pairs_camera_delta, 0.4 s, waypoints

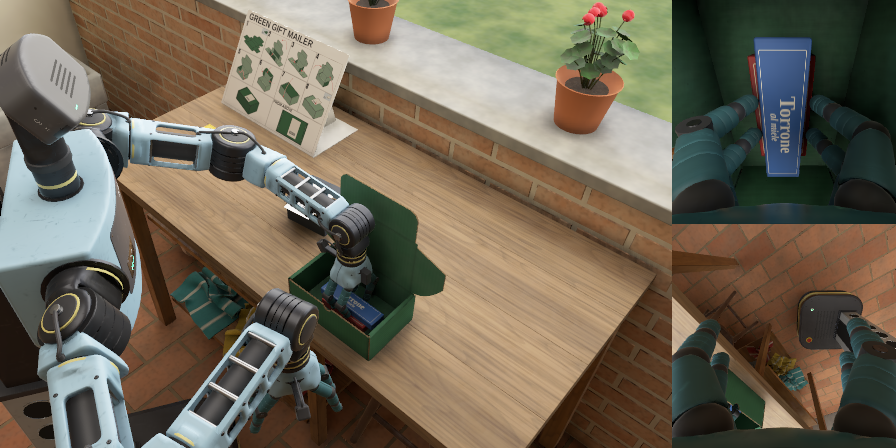R -67 289 950, 0 73 68, -96 19 -21, 112, tips 19 -66 131, 19 66 131, -19 66 131, -19 -66 131. L 31 163 1289, 0 73 69, 69 -50 52, 46, tips 19 31 130, 19 -31 131, -19 -31 131, -19 31 131. Base. Camera 1045, 0 -72 -69

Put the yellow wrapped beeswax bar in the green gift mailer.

R: position x=+0 y=+0 z=+0 thumb thumb_x=+0 thumb_y=+0 thumb_z=+0 index index_x=+0 index_y=+0 index_z=+0 middle middle_x=+0 middle_y=+0 middle_z=+0 ring ring_x=+0 ring_y=+0 ring_z=+0 | L: position x=-11 y=-51 z=-43 rotation rx=-0.1 ry=+0.0 rz=+0.0 grip=+1 thumb thumb_x=+0 thumb_y=+0 thumb_z=+0 index index_x=+0 index_y=+1 index_z=+0 middle middle_x=+0 middle_y=+0 middle_z=+0 ring ring_x=+0 ring_y=+0 ring_z=+0 | base forward=+0 left=+0 turn_left=+0.0
